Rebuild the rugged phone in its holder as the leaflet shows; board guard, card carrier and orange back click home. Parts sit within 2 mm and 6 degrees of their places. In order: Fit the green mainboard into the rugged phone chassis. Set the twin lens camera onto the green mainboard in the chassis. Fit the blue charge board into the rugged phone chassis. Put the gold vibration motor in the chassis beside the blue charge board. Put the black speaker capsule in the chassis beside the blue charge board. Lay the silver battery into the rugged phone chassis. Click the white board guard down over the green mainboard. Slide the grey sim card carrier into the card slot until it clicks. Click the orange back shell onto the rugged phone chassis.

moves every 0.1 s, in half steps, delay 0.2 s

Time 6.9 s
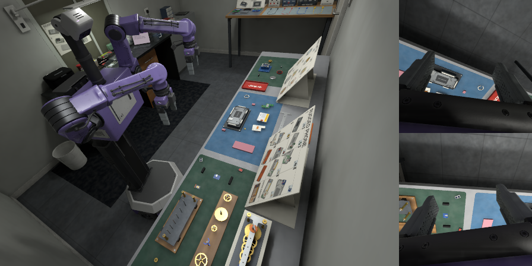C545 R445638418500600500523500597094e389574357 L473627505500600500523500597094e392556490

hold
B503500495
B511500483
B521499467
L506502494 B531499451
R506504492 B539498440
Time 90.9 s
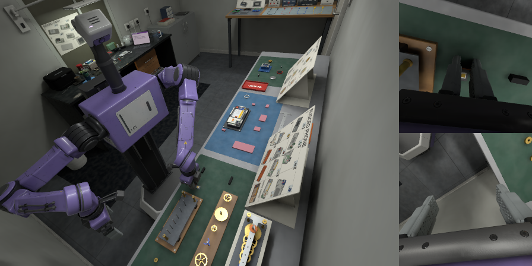C545 R397667309500600500562500422094e317631324 L464700361500600500542500591018e472594427

L509428522
L519412546
L536424587500502500500e530424587
L551448621e541428605
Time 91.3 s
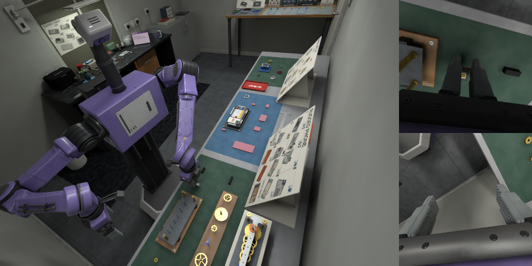C545 R397667309500600500562500422094e317631324 L465693362500600500542500591018e472590429

L562474648500502500500e547438619
L566490660500502498500e545448625
L566498664500502498500
L566500664
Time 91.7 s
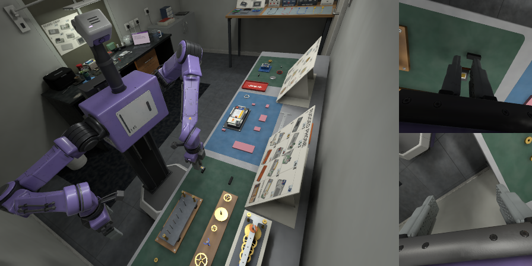C545 R397667309500600500562500422094e317631324 L473684380501600499543501590018e478579444

L566502666502504500500e526474641
L566502666502504500500e522484647
L566502666502504498500e514494654
L566502666e504502660
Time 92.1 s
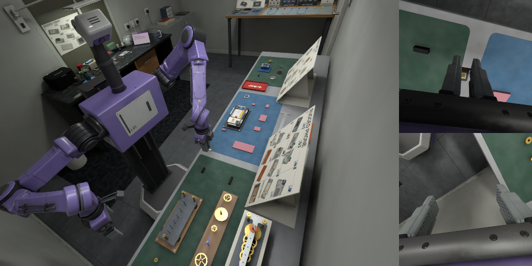C545 R397667309500600500562500422094e317631324 L483684406502600498544501590018e483572465

L566502666502502498500
L564502660
L553502635500502498500
L541504609e473520607
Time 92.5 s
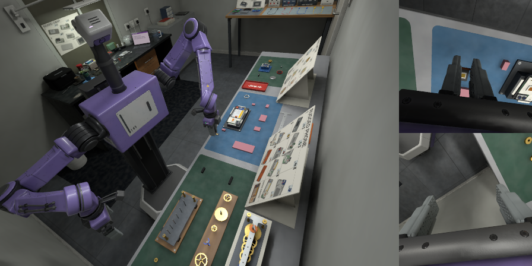C545 R397667309500600500562500422094e317631324 L494684431502600498545501589018e484572490

L532504587e472512575
L526504577502504502500e458468511
L532506583e439424444
L542506595502502500500e434412412
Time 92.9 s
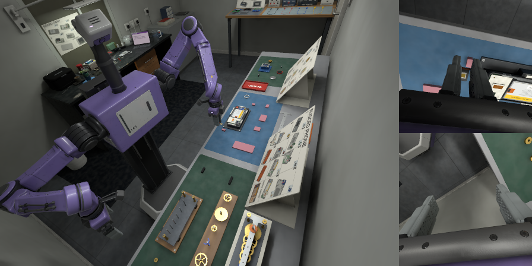C545 R397667309500600500562500422094e317631324 L501684449503600497546501589018e480575510

L546512595500500496500e454436419
L540526581e485472448
L529538559e513498468
L517544534e527512475
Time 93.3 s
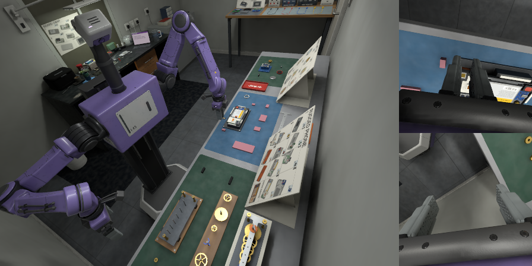C545 R397667309500600500562500422094e317631324 L506686463502600498547501588018e471564501

L508536514e525512481
Le516508486
hold
hold
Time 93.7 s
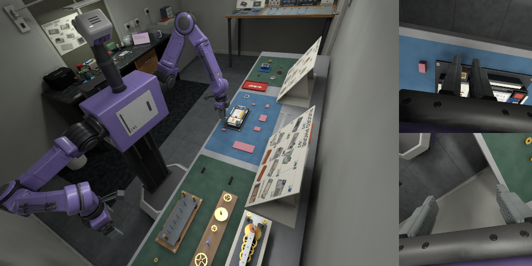C545 R397667309500600500562500422094e317631324 L509692468503600498547501588018e474564496

hold
L500502500
hold
hold
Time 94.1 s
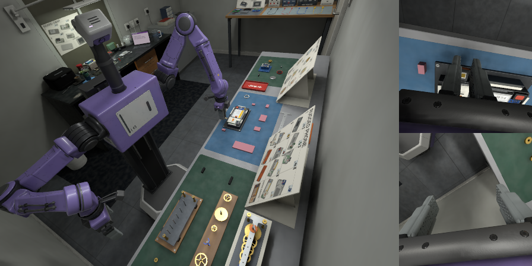C545 R397667309500600500562500422094e317631324 L509693468503600498547500588018e475565496

L502500502
L504500504
L506500504
L506500502
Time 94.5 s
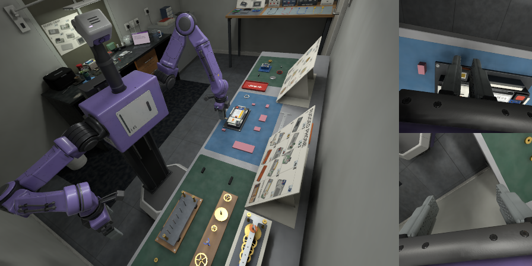C545 R397667309500600500562500422094e317631324 L509693468503600498547500588018e475565496

L508500498
L508500496
L510500494
L510500494
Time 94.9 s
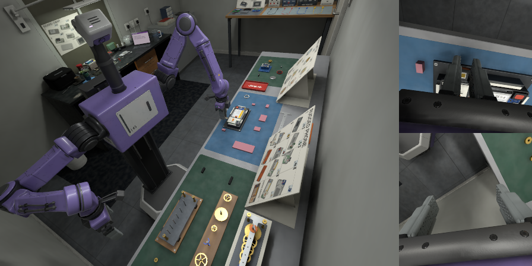C545 R397667309500600500562500422094e317631324 L510693469503600498547500588018e475565496

L500500500
hold
hold
hold
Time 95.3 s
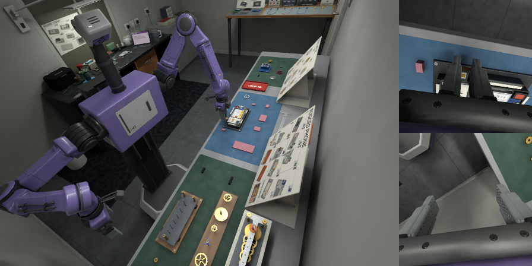C545 R397667309500600500562499422094e317631324 L510693468503600498547501588018e476566496

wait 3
L498498502
L496498502
L494498504
hold
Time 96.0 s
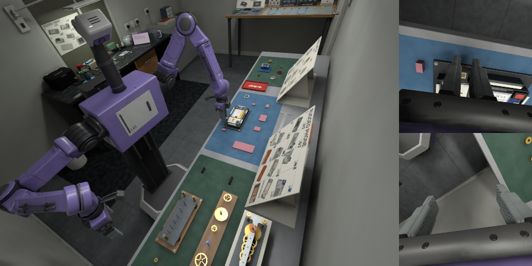C545 R397667309500600500562500422094e317631324 L510693468503600498547500588018e475565496

L498500502
hold
hold
hold
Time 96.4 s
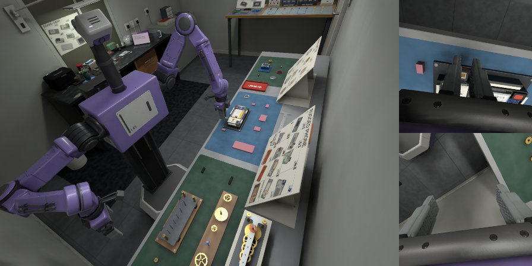C545 R397667309500600500562500422094e317631324 L509693469503600498547500588018e475565496

hold
L498500498
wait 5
L502500500
hold
L504500498
L506500498
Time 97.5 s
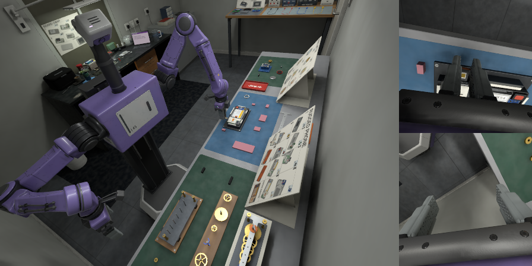C545 R397667309500600500562500422094e317631324 L509693469503600498547500588018e475565496

L508498496
L510498496
L510500494
L512500494
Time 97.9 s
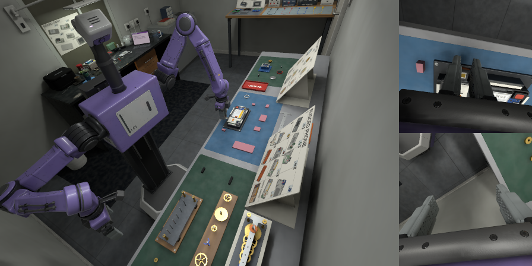C545 R397667309500600500562500422094e317631324 L510693468503600498547500588018e475565496

L512500492
L512500492
L512500494
L510500494
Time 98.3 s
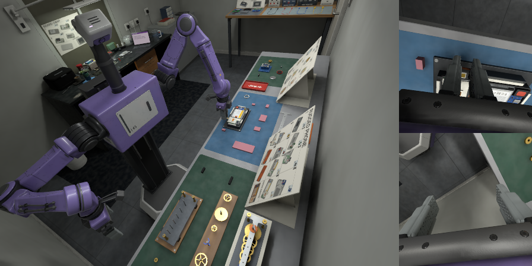C545 R397667309500600500562500422094e317631324 L511693468503600498547500588018e476566496

hold
hold
hold
hold
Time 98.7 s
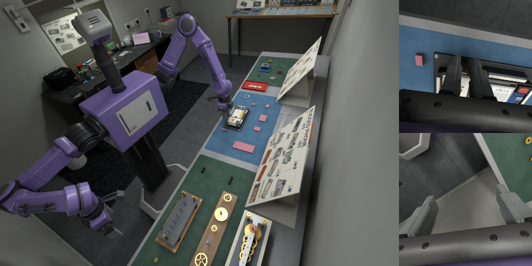C545 R397667309500600500562500422094e317631324 L513693467503600498547500588018e477566495

L500500500500498500510
L500500500500498500507
hold
hold
L498500502
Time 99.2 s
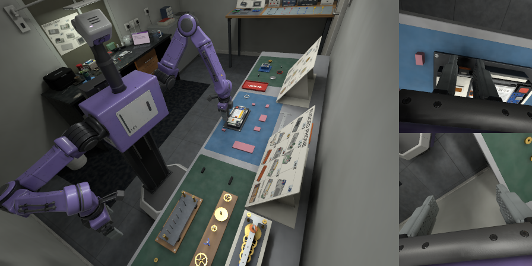C545 R397667309500600500562500422094e317631324 L513693466503600498547500588025e477566495

L492500506
L488502508502502500500
L484504510504502504500
L486504508504500506500
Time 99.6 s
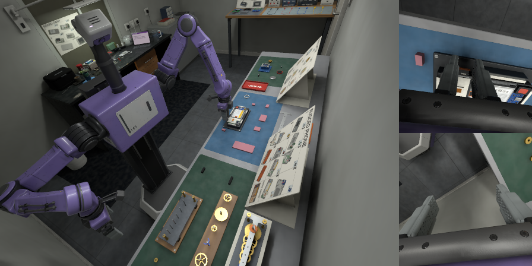C545 R397667309500600500562500422094e317631324 L513693467503600498547500589025e477566495

L490504506
L496502502502500504500
L498500502
L500500500500500500483
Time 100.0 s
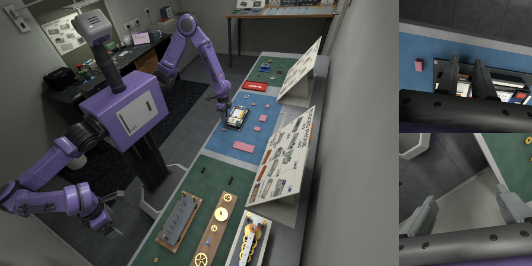C545 R397667309500600500562500422094e317631324 L511693468501600500547500588025e477566495

L500500500500500500500
hold
hold
hold
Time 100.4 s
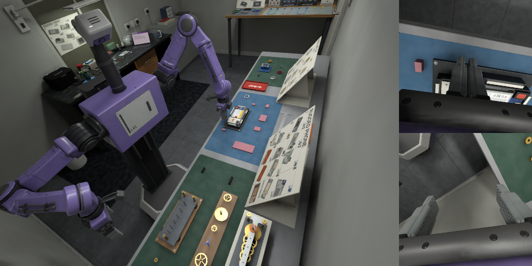C545 R397667309500600500562500422094e317631324 L511693468500600500547500588006e477566495

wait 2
L504500498
L508500496
L512500494
L512500494
L512500492
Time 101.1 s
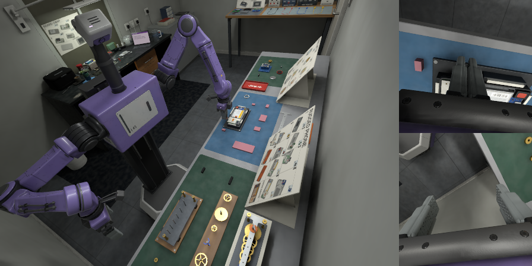C545 R397667309500600500562500422094e317631324 L512693468500600500547500588006e477567495

L512500492
L512500492
L514498492
L518498490
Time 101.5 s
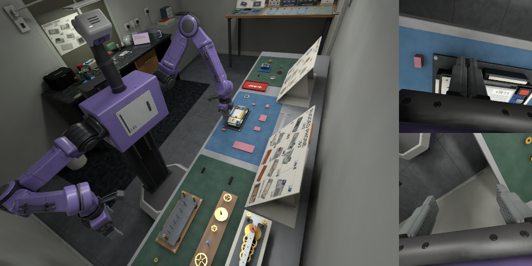C545 R397667309500600500562500422094e317631324 L513693467500600500547500588006e478567494

L520500489
L522500489
L502502498500500500500
L502500498498500498500
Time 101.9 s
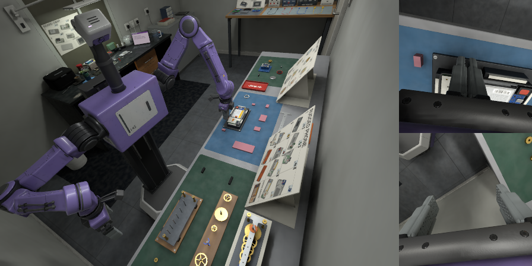C545 R397667310500600499562499422094e317631324 L513693467499600501547500588006e479568494

hold
hold
hold
L504500496
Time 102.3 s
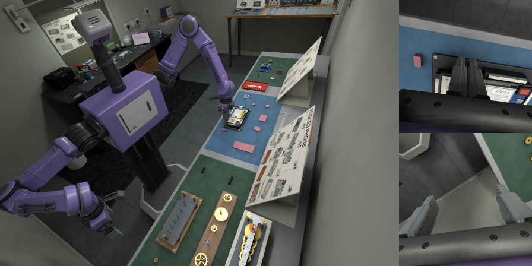C545 R397667309500600500562500422094e317631324 L513693467498600501547500588006e479568494

L504500498
L500498500498500498500
L496496502498500498507
L492490504
L488480506500500498531
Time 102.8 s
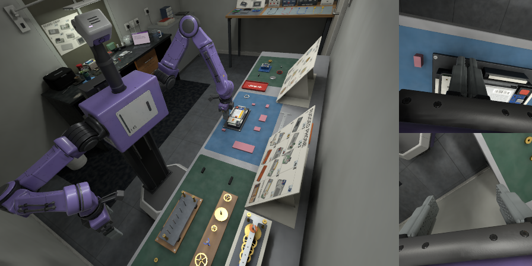C545 R397667309500600500562500422094e317631324 L513693467499600500547500588006e479568494

L488470506
L490462504500500500513
L496458502
L498460502
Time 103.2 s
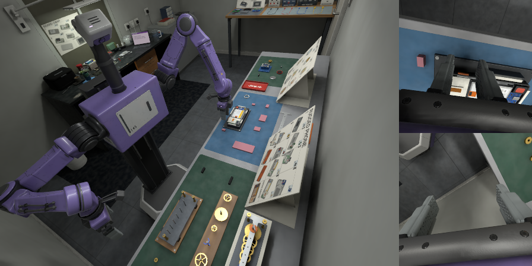C545 R397667309500600500562500422094e317631324 L512690467500600500547500588049e476565495

L500472502
hold
hold
hold
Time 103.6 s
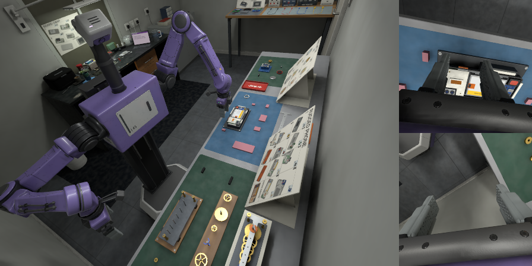C545 R397667309500600500562500422094e317631324 L511684468500600500547500588050e471563498

hold
R500478500
R500454500
R500420500
R502394500
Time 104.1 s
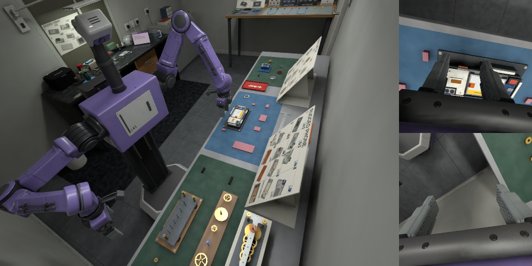C545 R397667309500600500562500422094e317631324 L511684468500600500547500588050e470563499

R502378500
R502372500
R500382502
R500396502
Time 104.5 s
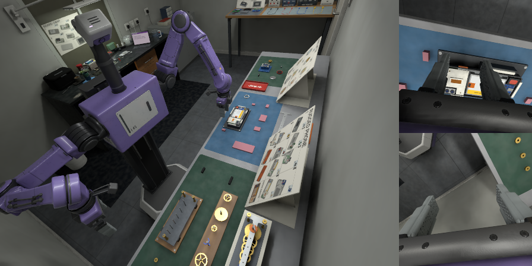C545 R397652309500600499562499422094e319625322 L511684468500600500547500588050e470563499

R500416502
R500434500
R500460500
R500478500
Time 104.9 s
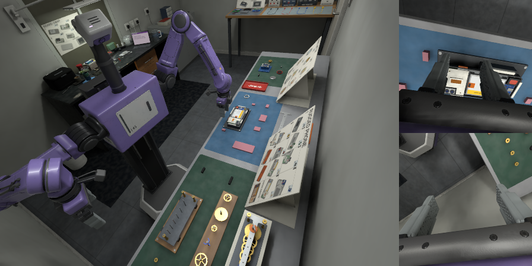C545 R397635309500600500562499422094e322616321 L511684468500600500547500588050e470563499

hold
hold
hold
hold
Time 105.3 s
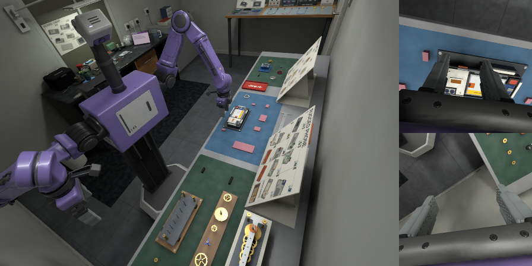C545 R397630309500600500562500422094e323613320 L511684468500600500547500588050e470563499

B499500504
B498500513
B497500526
R502500502 B496500539
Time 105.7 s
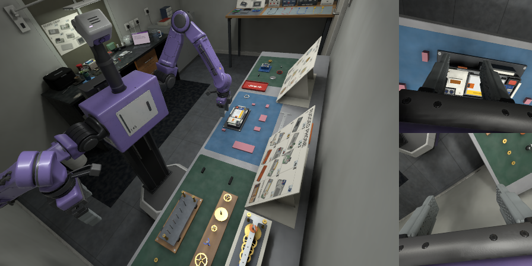C545 R398630309500600500563500422094e324613320 L511684469500600500546500589050e470563499

L500500504 B495500551
R504500502 B494500560
B493500568
L498500502 B492499573
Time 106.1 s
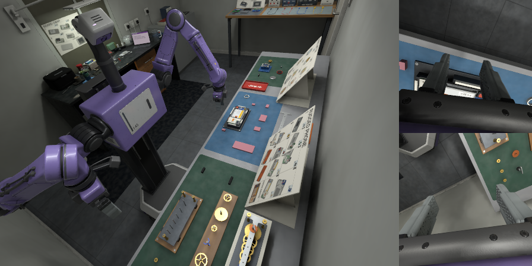C545 R413630314500600500572500431094e336613316 L505684486500600500535500594050e462563509

B491499576
R500498502 B492499576
B493499573
B493499568
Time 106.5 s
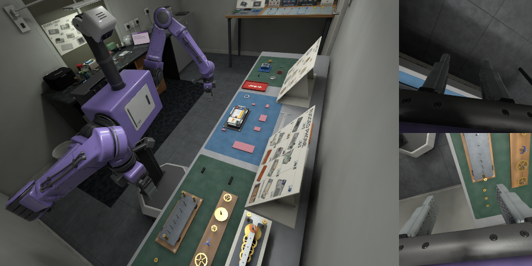C545 R438630326500600500586500448094e361612310 L489684514500600500513500599050e443563527

B494499561
B495499551
R498500498 B497500539
L502500498 B498500527
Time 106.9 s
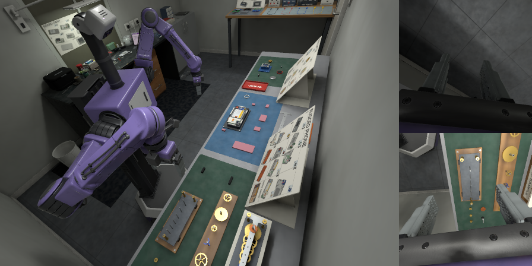C545 R458630342500600500594500467094e389612311 L469684536500600500493500600050e418563540

B499500513
R498502496 L504500496 B502500500
B508500486
B514499473
